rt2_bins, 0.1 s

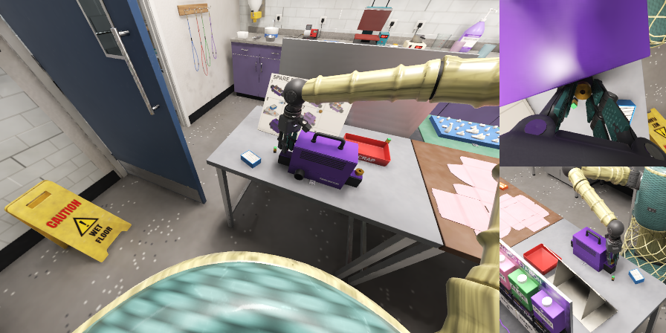R 718 -37 895, 0 -1 -100, -63 78 0, 25. Base. Camera 129 14 1363, 68 13 -73, 18 -98 0

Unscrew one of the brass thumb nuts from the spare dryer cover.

0 127 129 134 128 128 115 219 128 128 128
